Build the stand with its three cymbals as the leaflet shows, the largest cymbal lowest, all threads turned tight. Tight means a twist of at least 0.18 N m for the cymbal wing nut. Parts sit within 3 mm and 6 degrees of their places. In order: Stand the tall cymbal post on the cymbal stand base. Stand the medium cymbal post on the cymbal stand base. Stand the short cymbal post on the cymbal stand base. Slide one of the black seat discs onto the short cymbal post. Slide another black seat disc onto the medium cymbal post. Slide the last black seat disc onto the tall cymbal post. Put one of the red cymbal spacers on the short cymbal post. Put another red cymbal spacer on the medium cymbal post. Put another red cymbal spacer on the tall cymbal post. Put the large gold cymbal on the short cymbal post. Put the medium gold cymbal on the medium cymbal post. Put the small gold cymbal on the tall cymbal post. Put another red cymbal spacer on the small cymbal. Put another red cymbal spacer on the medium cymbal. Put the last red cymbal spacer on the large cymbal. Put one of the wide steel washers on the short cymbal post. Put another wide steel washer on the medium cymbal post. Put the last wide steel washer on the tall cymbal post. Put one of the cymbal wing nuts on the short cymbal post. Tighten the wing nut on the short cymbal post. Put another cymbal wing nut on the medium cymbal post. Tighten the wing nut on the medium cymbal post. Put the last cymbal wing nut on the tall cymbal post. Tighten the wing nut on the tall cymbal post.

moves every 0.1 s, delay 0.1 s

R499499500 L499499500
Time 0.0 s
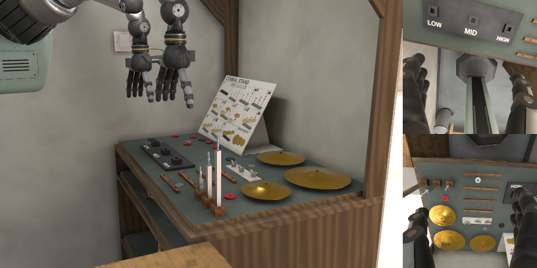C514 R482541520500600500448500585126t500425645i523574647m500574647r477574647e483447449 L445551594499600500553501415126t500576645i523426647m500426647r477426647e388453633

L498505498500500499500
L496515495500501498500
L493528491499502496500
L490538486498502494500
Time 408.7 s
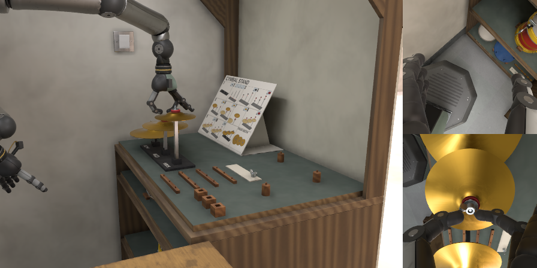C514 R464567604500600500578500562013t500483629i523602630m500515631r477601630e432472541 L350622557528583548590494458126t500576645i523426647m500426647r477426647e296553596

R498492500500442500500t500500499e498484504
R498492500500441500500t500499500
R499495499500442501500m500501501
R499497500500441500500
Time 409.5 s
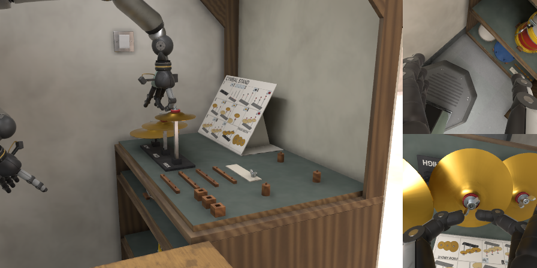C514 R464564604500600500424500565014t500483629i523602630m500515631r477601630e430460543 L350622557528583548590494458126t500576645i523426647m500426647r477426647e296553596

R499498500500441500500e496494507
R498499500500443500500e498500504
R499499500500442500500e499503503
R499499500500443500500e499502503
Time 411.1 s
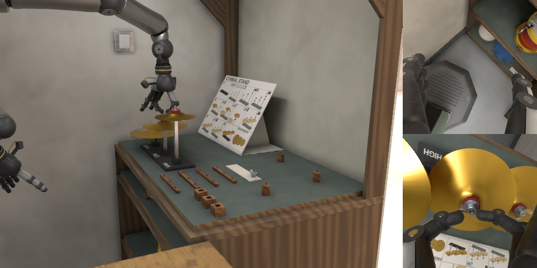C514 R464567604500600500441500581016t500483629i523602630m500516631r477601630e432474541 L350622557528583548590494458126t500576645i523426647m500426647r477426647e296553596

R498499500500559499500
R498498500500558499500e499504502
R499498499500558500500m500498500e498502502
R499498500500557500500e498500505
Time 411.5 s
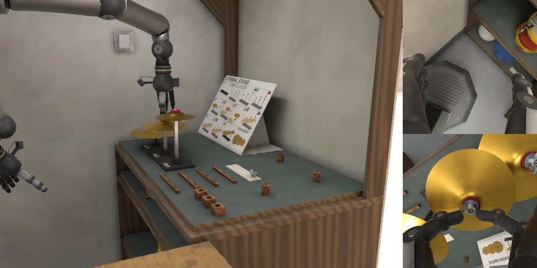C514 R463567604500600500523500597017t500482629i523602630m500516631r477601630e432475541 L350622557528583548590494458126t500576645i523426647m500426647r477426647e296553596

R499499500500541499500t500502500
R499499500500518499500m500498499
R499499499
Rt500503499
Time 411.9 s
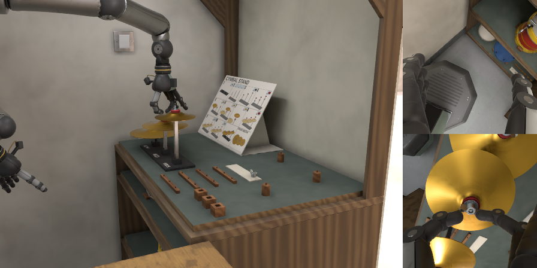C514 R463567604500600500556500583017t500482629i523602630m500516631r477602630e432475541 L350622557528583548590494458126t500576645i523426647m500426647r477426647e296553596

hold
R499499500500496500500
R499498500500490500500e498493503
R499497500500486500500t500503499e499488505
R499495500500483500500m500497499
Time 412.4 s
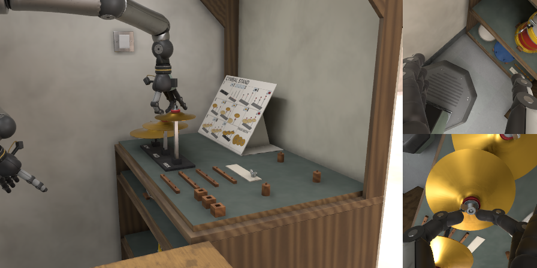C514 R464567604500600500548500588015t500483629i523602630m500516631r477602630e432473541 L350622557528583548590494458126t500576645i523426647m500426647r477426647e296553596

R498488499500484500500m500498499e501486502
R500478498500485500500t500499500m500501500
R511475491500485500500t500498500
R524480482500484500500
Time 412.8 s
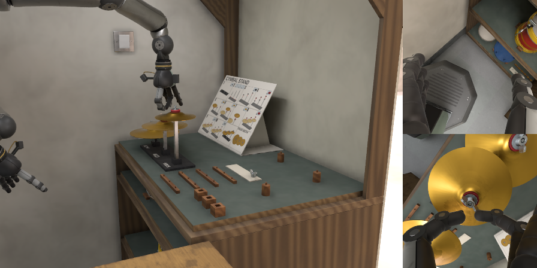C514 R465561603500600500526500597013t500484629i523602630m500515630r477602630e432466540 L350622557528583548590494458126t500576645i523426647m500426647r477426647e296553596

R533484476500483500500t500498500m500502500
R536486475500482501500t500499500m500501500
R537486475500483500500t500499500m500501500
R536486475500483500500
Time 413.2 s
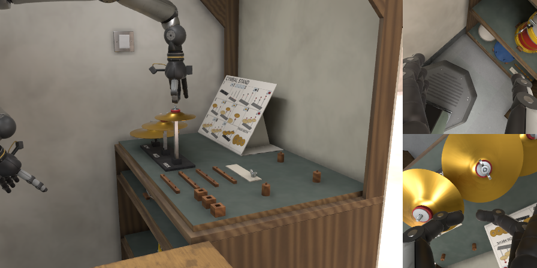C514 R480555593499600500500500600016t500482629i523602630m500516630r477602630e432463539 L350622557528583548590494458126t500576645i523426647m500426647r477426647e296553596

R531487477499485500500e493502518
R524489482499487499500e492505517
R514492490500492499500
R504496495
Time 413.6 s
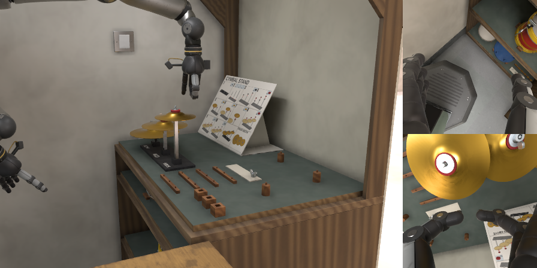C514 R493550585500600500480500598017t500482629i523602630m500517630r477602630e430464544 L350622557528583548590494458126t500576645i523426647m500426647r477426647e296553596

hold
hold
hold
hold
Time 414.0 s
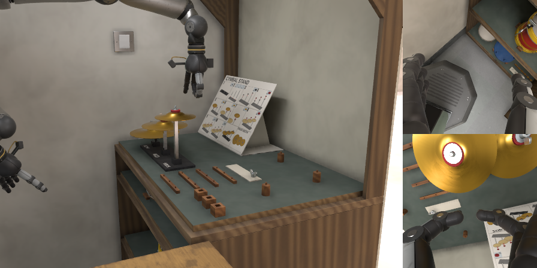C514 R494550585500600500479500598017t500482629i523602630m500517630r477602630e430464545 L350622557528583548590494458126t500576645i523426647m500426647r477426647e296553596

hold
R496500499
hold
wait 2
B500499501
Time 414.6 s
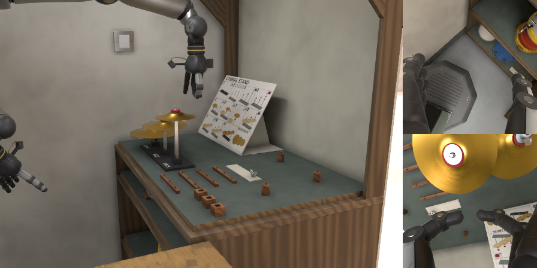C514 R494550585500600500479500598017t500482629i523602630m500517630r477602630e430464544 L350622557528583548590494458126t500576645i523426647m500426647r477426647e296553596

B499492507
B497481517
B495469528
B494459536
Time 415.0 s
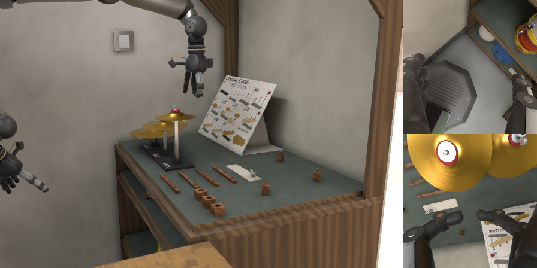C514 R495550589500600500474500597017t500482629i523602630m500517630r477602630e434464544 L352622554526583549592493462126t500576645i523426647m500426647r477426647e298553590

B493450543
B492445548
B492442551
B492442551
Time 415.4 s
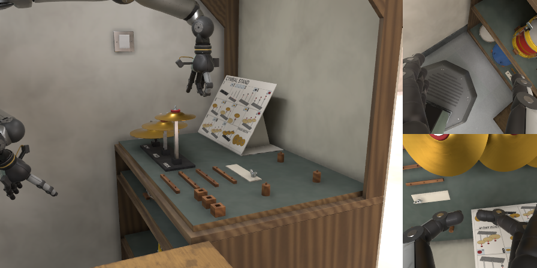C514 R501550596500600500461500592017t500482629i523602630m500517630r477602630e446464545 L364622542519583553597494475126t500576645i523426647m500426647r477426647e304553570

B493444550
B494451544
R497498500 B494458537
B495467529
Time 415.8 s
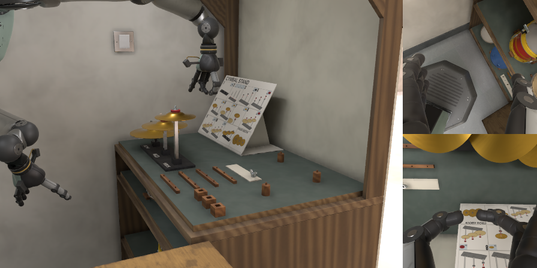C514 R504550605500600500449500586017t500482629i523602630m500517630r477602630e456464547 L377622533511583555599494489126t500576645i523426647m500426647r477426647e313553554

B497479519
B499491509
hold
hold
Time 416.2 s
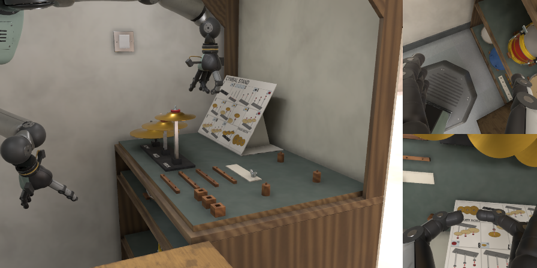C514 R505550608500600500446500584017t500482629i523602630m500517630r477602630e459464548 L380622532509583555600494492126t500576645i523426647m500426647r477426647e315553550

hold
hold
hold
hold
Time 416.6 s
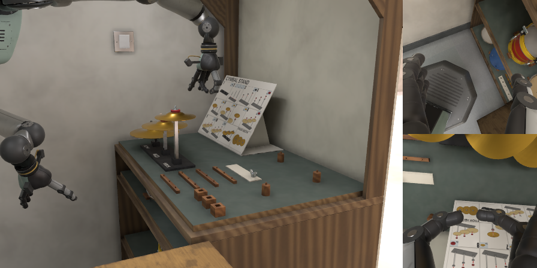C514 R505550608500600500446500584017t500482629i523602630m500517630r477602630e459464548 L380622532510583555599494492126t500576645i523426647m500426647r477426647e316553549

hold
hold
hold
hold
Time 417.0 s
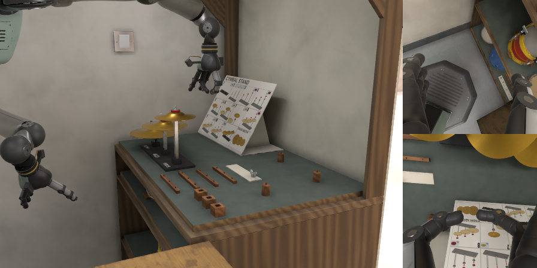C514 R504550608500600500446500584017t500482629i523602630m500517630r477602630e459464548 L379622532510583555599494492126t500576645i523426647m500426647r477426647e315553550

R498503498e498507502 L499504499e501504501
R498511498e498515502 L499512499e501512501
R498520498e498523502 L499520500e502519501
R498524499e498526502 L499524500e504520502
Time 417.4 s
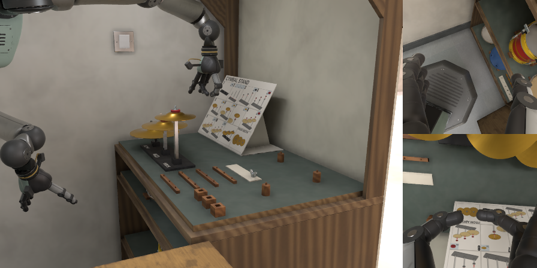C514 R505555608500600500446500584017t500482629i523602630m500517630r477602630e459469548 L379627532510583555599494492126t500576645i523426647m500426647r477426647e316558550

R498524499e498526502 L499524500e505519503
R498521498e498524502 L499522500e503519502
R498515498e498521502 L499516499e497522499
R498506498e498513501 L499507499e495517497
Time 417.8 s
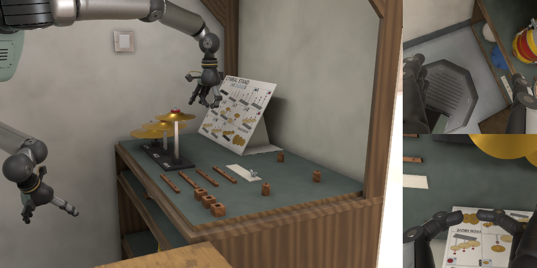C514 R505565608500600500446500584017t500482629i523602630m500517630r477602630e459479548 L380636532510583555599494492126t500576645i523426647m500426647r477426647e316566550

hold
hold
R497499498
hold
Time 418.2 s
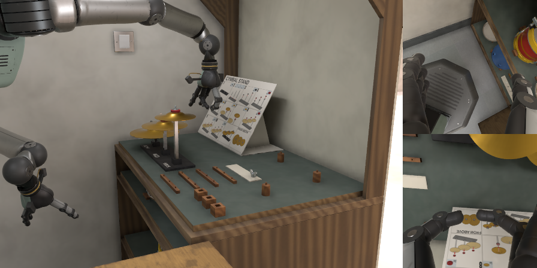C514 R505565608500600500446500584017t500482629i523602630m500517630r477602630e459479548 L379637532510583555599494492126t500576645i523426647m500426647r477426647e315568549

R499499497500499500500t500499500m500501500
R505496486500493500500
R511493473500487500500t500498500m500501500
R515491464500483500500m500501500
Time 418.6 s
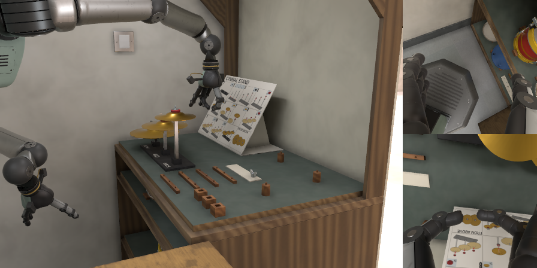C514 R508564603500600500438500578018t500481628i523602630m500517630r477602630e465476542 L379637532510583555599494492126t500576645i523426647m500426647r477426647e316568549

R517491461500481500500m500501500
R516492462500481501500m500501500
R517493462500481501500t500499500m500501500e517494470
R517494463500481500500t500498500m500502500
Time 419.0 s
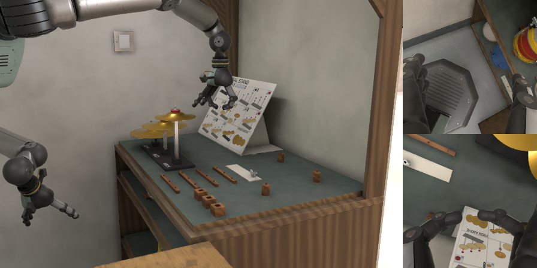C514 R516561587500600500418499558021t500480628i523602630m500518630r477602630e475469526 L379637532510583555599494492126t500576645i523426647m500426647r477426647e315568549

R517496462500481500500m500501500
R516501464500481500500t500498501m500501500e511502477
R515508466499481500500m500501500e510510480
R513516470499481500500e509515483
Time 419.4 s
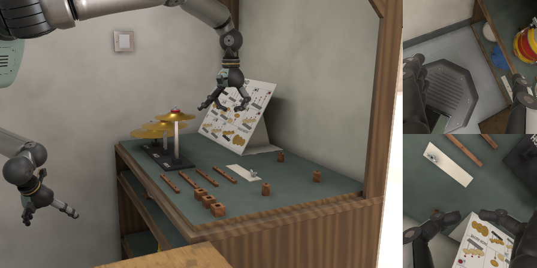C514 R524562572500600500405500532024t500478629i523602630m500520631r477602630e480470514 L379637532510583555599494492126t500576645i523426647m500426647r477426647e315568549

R513521472500481500500e508516484
R512524473500481500500e507518485
R511525475500481500500t500499500m500501500e505518489
R511528475500481500500e505520490
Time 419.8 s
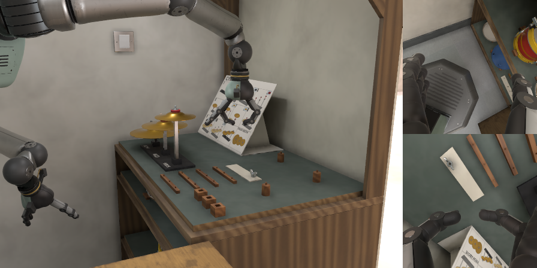C514 R530572561500600500400500504025t500478629i523602630m500520631r477602630e484476507 L380637532510583555599494492126t500576645i523426647m500426647r477426647e315568549

R510529476500481500500e504523492
R510530477500481500500e502522495
R510531477500481500500e500523496
R509530479500482499500e501521497
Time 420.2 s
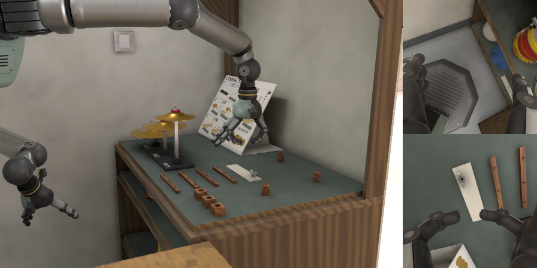C514 R535586551499600500403499475026t500477629i523602630m500521631r477602630e485486504 L379637532510583555599494492126t500576645i523426647m500426647r477426647e315568550

R508527481500484499500
R504516487500490500500
R500505495
R498499500
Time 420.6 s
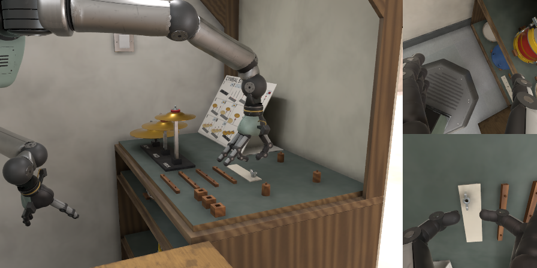C514 R538595546499600500408499460026t500477629i523602630m500521631r477602630e485490503 L379637532510583555599494492126t500576645i523426647m500426647r477426647e315568550

hold
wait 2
R499498500
R500498500
hold
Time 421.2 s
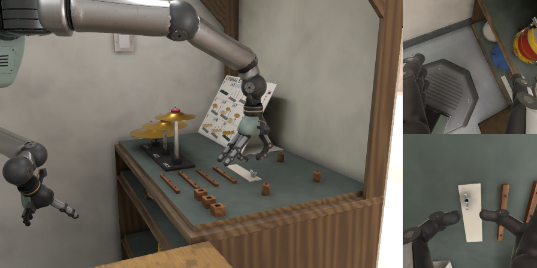C514 R538594546500600500408500461026t500477629i523602630m500521631r477602630e485490503 L379637532510583555599494492126t500576645i523426647m500426647r477426647e315568549

hold
hold
R499510501
R500521501
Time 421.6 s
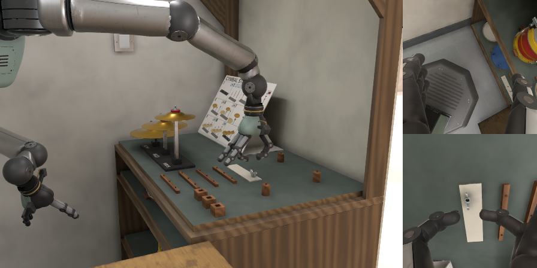C514 R539596546500600500408500461026t500477629i523602630m500521631r477602630e484492505 L379637532510583555599494492126t500576645i523426647m500426647r477426647e315568549

R500524501
R500519501
R500515500
R498512499
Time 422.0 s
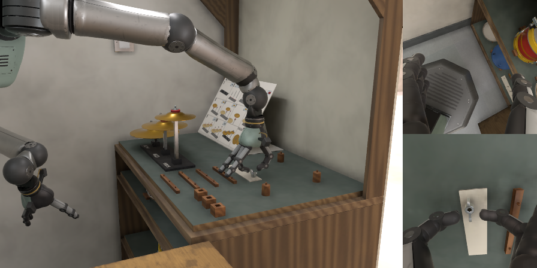C514 R539606547499600500408499460026t500477629i523602630m500521631r477602630e482499510 L380637532510583555599494492126t500576645i523426647m500426647r477426647e315568550

R498507498500499499500
hold
hold
Rt500502500i500501499m500498500r500501499
Rt500506500m500495500
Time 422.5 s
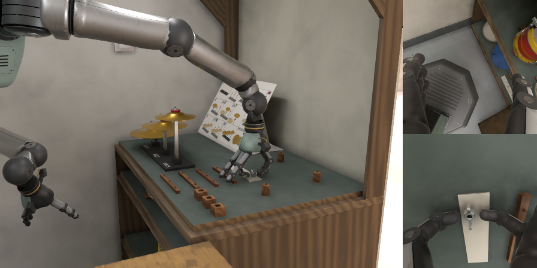C514 R539608547500600500408500460026t500477629i523602630m500521631r477602630e482500510 L379637532510583555599494492126t500576645i523426647m500426647r477426647e315568549

Rt500505500m500495500
Rt500504500m500495500
Rt500503500m500495500
Rt500503500m500495500
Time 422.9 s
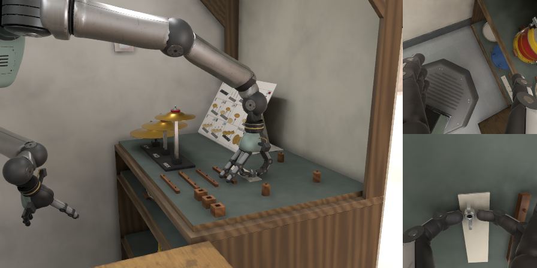C514 R539608547500600500408500460016t500482629i523601630m500516631r477601630e482500510 L379637532510583555599494492126t500576645i523426647m500426647r477426647e315568549

Rt500503500m500495500
Rt500500499m500498499
Rt500503497i500499501m500493495r500499501
Rt500506495i500496503m500488492r500496503
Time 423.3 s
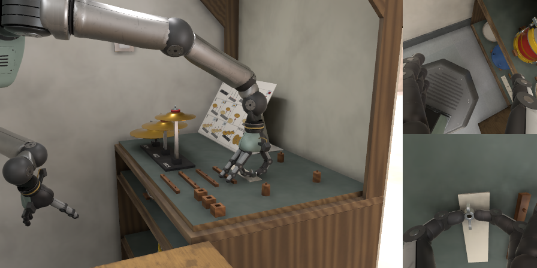C514 R539608547500600500408500460012t500483629i523601631m500513631r477601631e482500510 L379637532510583555599494492126t500576645i523426647m500426647r477426647e315568549

Rt500508495i500493506m500487492r500493506
Rt500508496i500493505r500493505
Ri500494505m500487494r500494505
Ri500493505r500493505
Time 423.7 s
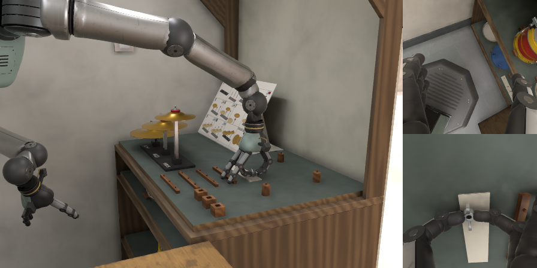C514 R539608547500600500408500460009t500484628i523594636m500512629r477594636e482500510 L379637532510583555599494492126t500576645i523426647m500426647r477426647e315568549

Ri500493504r500493504
R498497499i500496503m500487493r500495503
R499490500i500495503r500495503
R498482501i500495503r500493504
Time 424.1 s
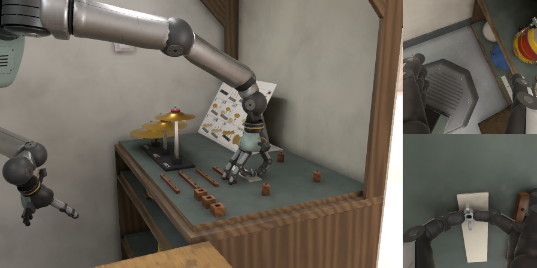C514 R539607547500600499408500460009t500484628i523590639m500511630r477589639e482499510 L379637532510583555599494492126t500576645i523426647m500426647r477426647e315568549

R492475504501495500500i500498501
R484471505500489500500i500498501r500495503
R478468508500485500500i500497501r500496502
R475468511500483501500e504483486
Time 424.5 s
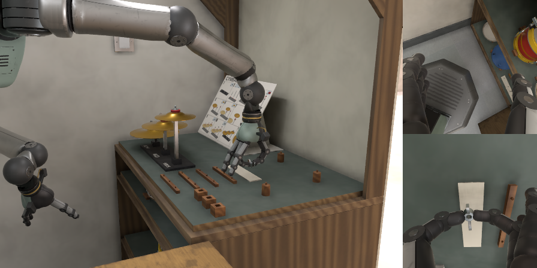C514 R535597549500600500413500450009t500484628i523585642m500511630r477583643e485489502 L380637532510583555599494492126t500576645i523426647m500426647r477426647e315568549

R475469512500482501500i500497502
R475471512500481500500i500496502r500498500
R474470512500481500500
R474470511499482501500i500499500r500498501
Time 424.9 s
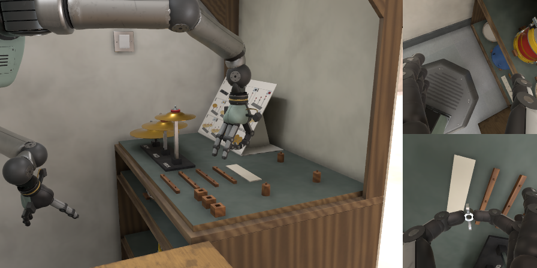C514 R525584554501600500431501428009t500484628i523581644m500511630r477579645e486482496 L379637532510583555599494492126t500576645i523426647m500426647r477426647e316568550

R473471512499482501500i500499500
R473471513500481501500e499484499
R473472513500482501500e498482501
R472472513500482500500
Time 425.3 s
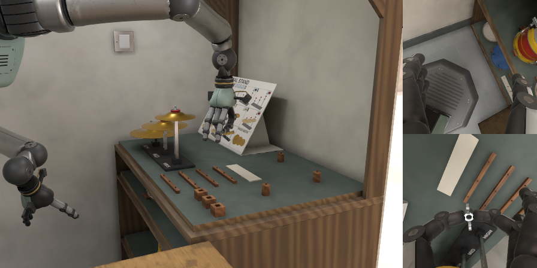C514 R514571559500600500453500412009t500484628i523579645m500511630r477578645e486475495 L379637532510583555599494492126t500576645i523426647m500426647r477426647e315568549

R471473513500482500500
R471474514500482501500
R469476515500481501500
R468477515500481500500
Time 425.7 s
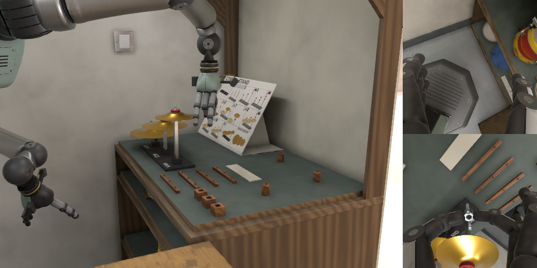C514 R502560565500600500478500402009t500484628i523579645m500511630r477578645e485470496 L379637532510583555599494492126t500576645i523426647m500426647r477426647e315568549

R468478515500481500500e495483512
R469479515500482501500e493478514
R468479515500482501500e492478515
R467480515500482500500e492482515
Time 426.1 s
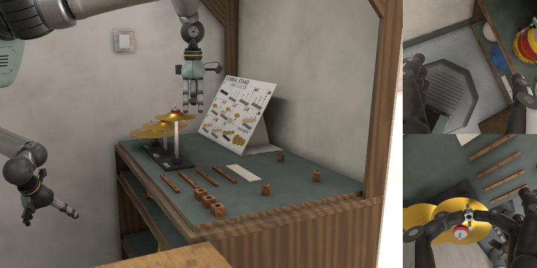C514 R489551571500600500507500400009t500484628i523579645m500511630r477578645e482462500 L379637532510583555599494492126t500576645i523426647m500426647r477426647e315568549

R469482514500483500500
R473484512500485501500
R484490507500491501500
R494496502500497500500
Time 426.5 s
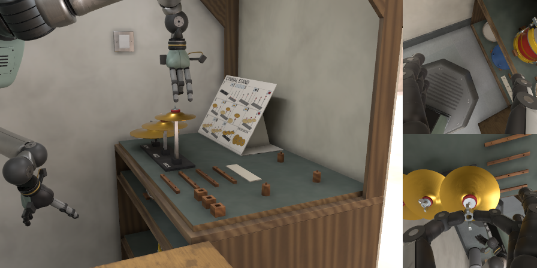C514 R477544577500600500530500405009t500484628i523579645m500511630r477578645e480457505 L379637532510583555599494492126t500576645i523426647m500426647r477426647e315568549

hold
hold
R501507498
R502516496
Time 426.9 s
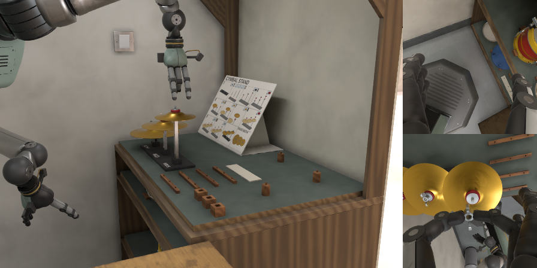C514 R476545577500600500531500405009t500484628i523579645m500511630r477578645e480458505 L380637532510583555599494492126t500576645i523426647m500426647r477426647e315568549

R501518495
R500516496
R497512497
R495509497
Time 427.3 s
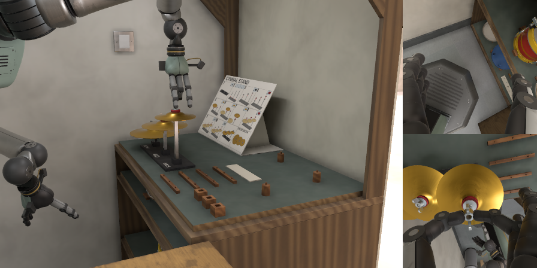C514 R478552575500600500531500405009t500484628i523579645m500511630r477578645e481461504 L380637532510583555599494492126t500576645i523426647m500426647r477426647e315568549

hold
R497500499
hold
hold
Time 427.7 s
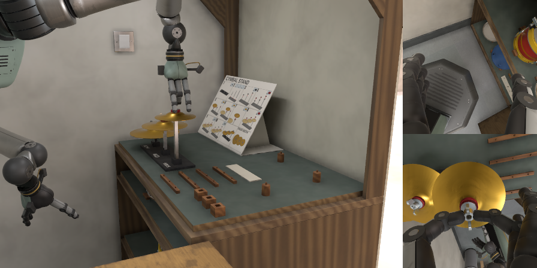C514 R476554575500600500531500405009t500484628i523579645m500511630r477578645e481462504 L379637532510583555599494492126t500576645i523426647m500426647r477426647e315568549

R498499500
R498500500
R497501499
R497502499
R497503499
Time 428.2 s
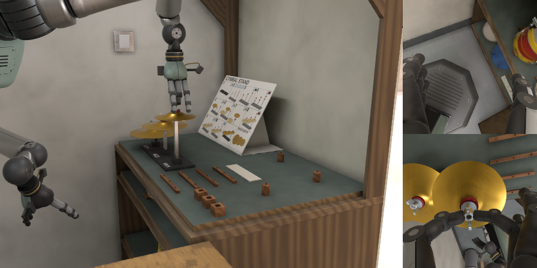C514 R476555575500600500531500405009t500484628i523579645m500511630r477578645e482462504 L379637532510583555599494492126t500576645i523426647m500426647r477426647e315568549

R498503499
R499503499i500499500m500487492
R499502499
hold
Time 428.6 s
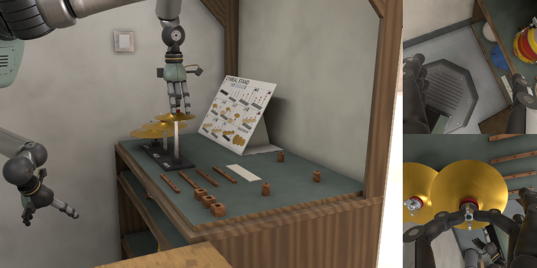C514 R476556575500600500531500405009t500484628i523578645m500511630r477578645e482463505 L379637532510583555599494492126t500576645i523426647m500426647r477426647e315568549

hold
R499502500
R499502500500504500500
R498502499500525500500e500502502
R498502499500547500500
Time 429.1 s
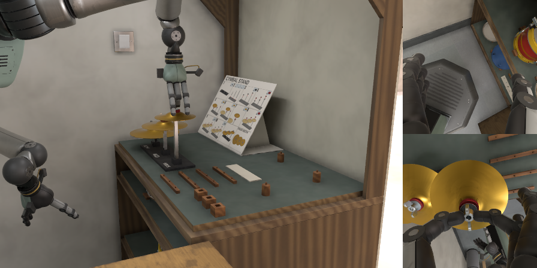C514 R476557575500600500515500401009t500484628i523578645m500511629r477578645e482463505 L379637532510583555599494492126t500576645i523426647m500426647r477426647e315568549

R498501499500558500500
R498501499500561499500
R497501499500561499500e500502502
R497501500500561500500e498496504
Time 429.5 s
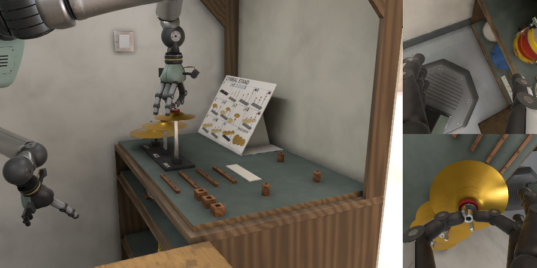C514 R475557575500600500434500425009t500484628i523578645m500511629r477578645e482466505 L380637532510583555599494492126t500576645i523426647m500426647r477426647e315568549

R498501500500561500500
R499500500500561499500
R499500500500561499500e499498502
R499501500500562500500
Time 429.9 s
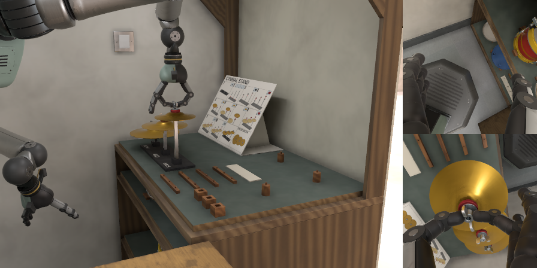C514 R475557575500600500400500504009t500484628i523578645m500511629r477578645e482465505 L379637532510583555599494492126t500576645i523426647m500426647r477426647e315568549

R498500500500561500500e500502502
R499500500500560499500e499499503
R500501500500560499500e499497502
R499500500500557500500
